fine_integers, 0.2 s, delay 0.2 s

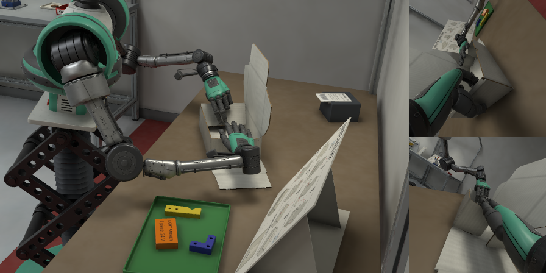R 462 -98 11, -12 58 -81, 4 81 58, 28, tips 49 106 74, 27 143 97, 5 153 102, -18 145 98, -40 122 86. L 452 120 42, 35 -14 -93, -8 98 -18, 40, tips 14 -18 125, 24 -74 125, 6 -71 125, -11 -43 65, -21 -39 59. Base. Camera 296 -1463 748, 6 90 -44, 100 -5 4
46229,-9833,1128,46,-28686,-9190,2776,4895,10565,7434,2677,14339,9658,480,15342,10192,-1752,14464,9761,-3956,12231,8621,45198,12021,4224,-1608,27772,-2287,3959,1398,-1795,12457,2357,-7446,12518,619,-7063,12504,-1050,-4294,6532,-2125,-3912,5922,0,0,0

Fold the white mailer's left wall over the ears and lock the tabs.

46043,-9618,-199,-74,-28450,-9091,2956,5056,10379,7665,2681,14350,9645,474,15300,10232,-1740,14426,9789,-4056,12231,8421,45661,13561,4914,-1939,27934,-3056,672,1606,-4062,11942,2252,-6368,12303,622,-6074,12233,-1064,-4475,6207,-2027,-3946,5482,1,24,9
